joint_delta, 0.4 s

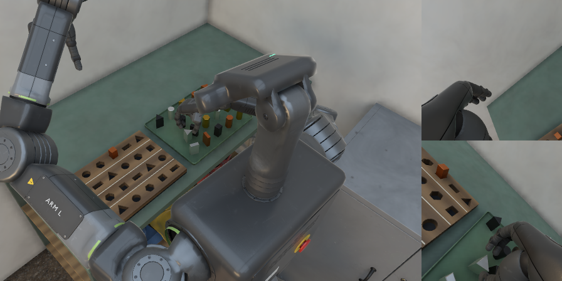R joints 26 52 -35 113 41 -67 28, 456 -254 75, 0 0 -100, 97 25 0, 34, tips 15 22 124, 23 71 125, 6 72 125, -10 40 66, -21 39 59. L joints 97 10 -52 73 50 -107 46, 565 49 454, 0 0 -100, -100 0 0, 96, tips 15 12 123, 21 -106 124, 4 -106 125, -13 -107 122, -28 -104 102. Torso joints 369. Base. Camera -172 323 992, 44 -49 -75, -69 -72 7

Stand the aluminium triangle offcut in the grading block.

R485496495487487522497480t500511500i500489500m500489500r500501500l500500500 B500500500
